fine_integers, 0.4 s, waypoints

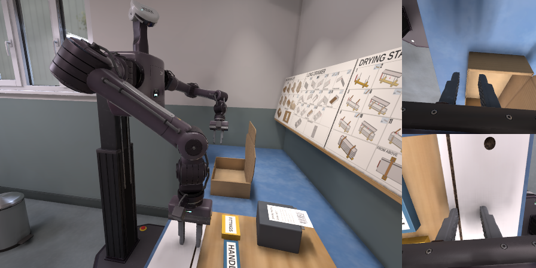R 402 -442 33, 0 0 -100, -100 0 0, 35. L 417 209 149, 0 -42 -91, 100 0 0, 30. Base. Camera 496 -876 437, -16 96 -22, 98 17 3
40165,-44162,3291,-22219,22200,-31,3485,41736,20914,14879,19773,19845,-4412,2996,0,0,0

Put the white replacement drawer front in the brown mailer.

35425,-44168,2742,-22208,22200,-48,3490,41654,20884,14959,19766,19839,-4394,2996,-4,-1,1
